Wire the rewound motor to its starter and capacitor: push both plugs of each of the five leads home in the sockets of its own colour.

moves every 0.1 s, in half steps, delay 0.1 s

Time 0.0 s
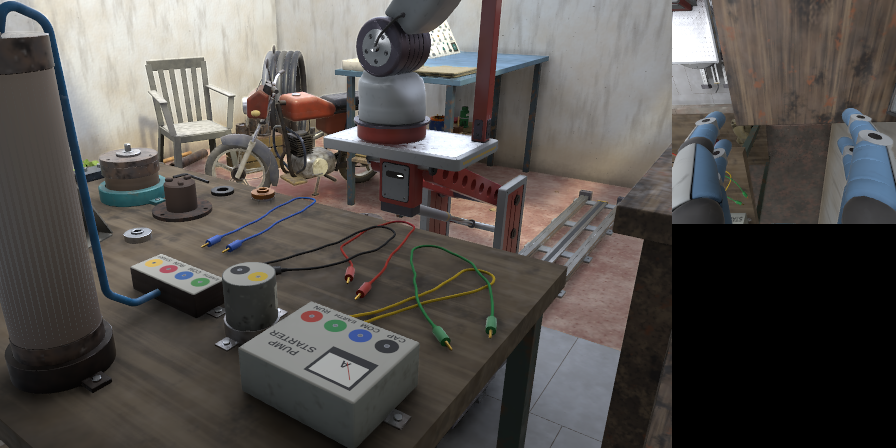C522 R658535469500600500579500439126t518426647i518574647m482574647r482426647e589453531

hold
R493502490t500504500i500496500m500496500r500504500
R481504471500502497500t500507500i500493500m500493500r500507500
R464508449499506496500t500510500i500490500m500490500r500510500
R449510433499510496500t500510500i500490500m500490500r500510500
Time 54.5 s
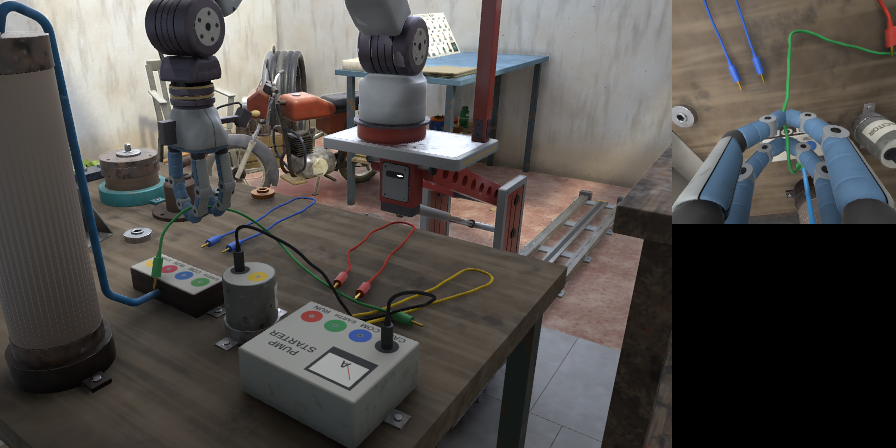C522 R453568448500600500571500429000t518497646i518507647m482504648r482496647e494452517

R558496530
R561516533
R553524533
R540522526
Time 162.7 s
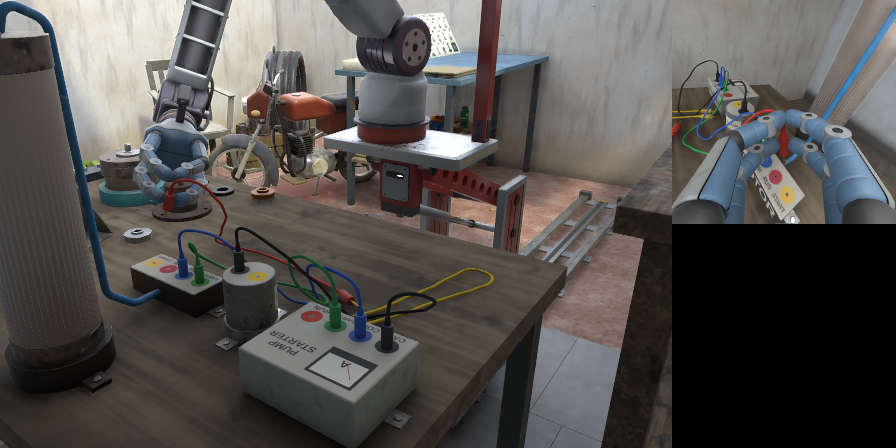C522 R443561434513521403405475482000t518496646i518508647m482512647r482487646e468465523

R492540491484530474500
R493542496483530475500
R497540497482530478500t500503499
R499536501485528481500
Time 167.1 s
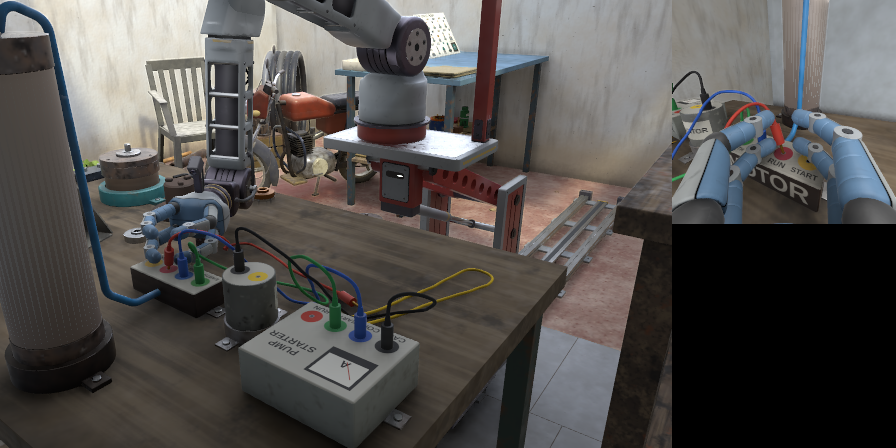C522 R441580434482501402402500518019t518482646i518517647m482518647r482482647e465486509

hold
R499500499500492500500
R497500497500484500500t500501500i500498500m500498500r500502500
R497500497500480500500t500504500i500495500m500495500r500505500
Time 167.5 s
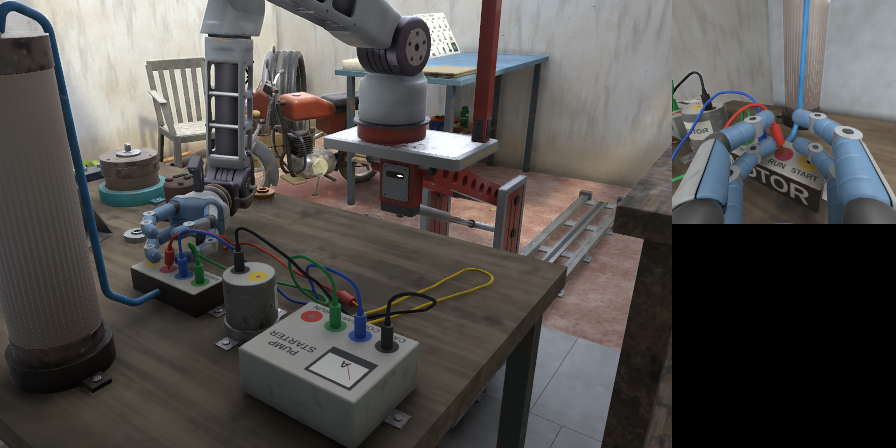C522 R441580434485501401401500515019t518482646i518517647m482518647r482482647e464487510

R497500497500482500500i500495500m500495500
R497500500500488500500t500504500i500495500m500495500r500500499
Rt500504501i500495500m500495500r500498500
Rt500504500i500495500m500495500r500498500
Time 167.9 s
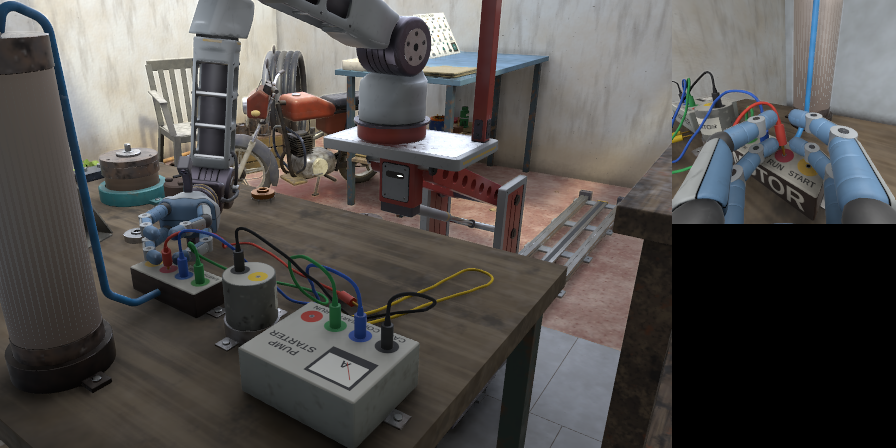C522 R441580433496501400400500504009t518487646i518512647m482513647r482485646e461488513

Rt500505500i500495500m500495500
Rt500506500i500494500m500494500
Rm500495500
Rt500501499i500498499m500498499r500501499
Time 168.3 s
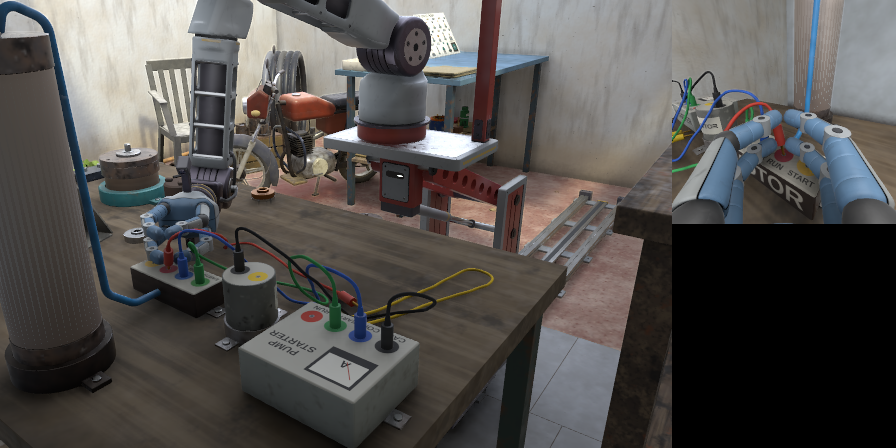C522 R441580433496501400400500504000t518492647i518507647m482507647r482483647e461488513

Rt500503498i500494497m500494497r500507498
Rt500502498i500495497m500495497r500506498
Rt500503499i500495498r500506499
Ri500495498
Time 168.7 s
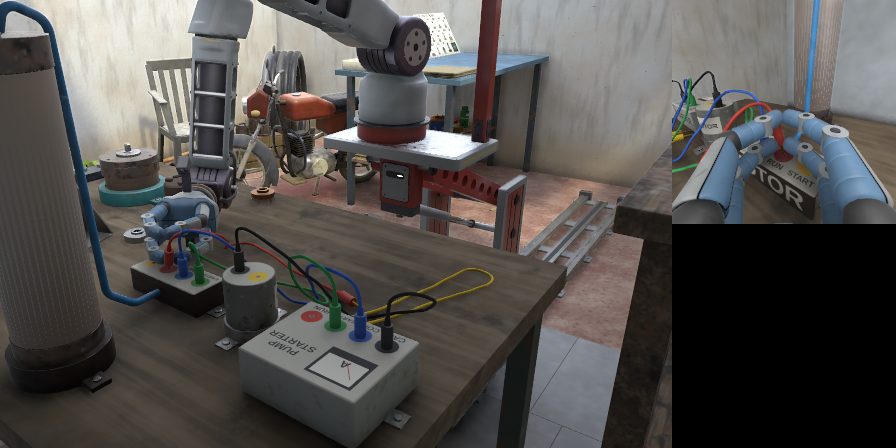C522 R441580433496501400400500504000t518493646i518506646m482506646r482485646e461488513

Rt500503499
Rr500505498
hold
hold
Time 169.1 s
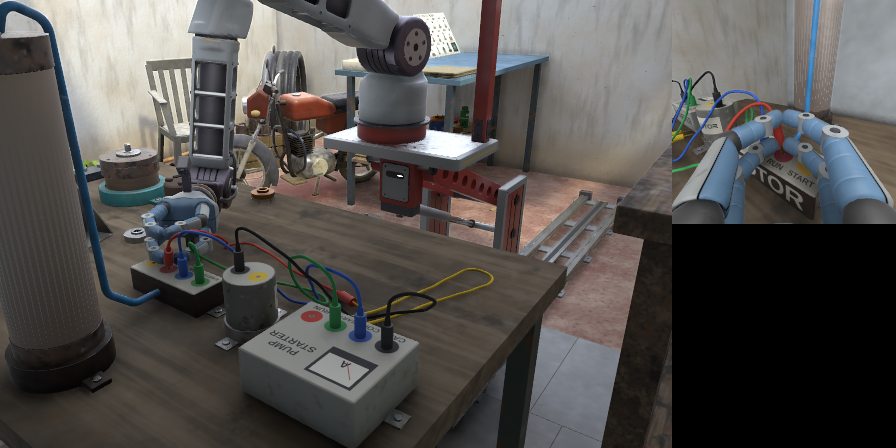C522 R441580433496501400400500504000t518493646i518505646m482506646r482485647e461488513

Rt500500499i500499499m500499499r500504499
Rt500495500i500505500m500505500r500501500
Rt500492500i500510500m500509500r500499500
Rm500509500
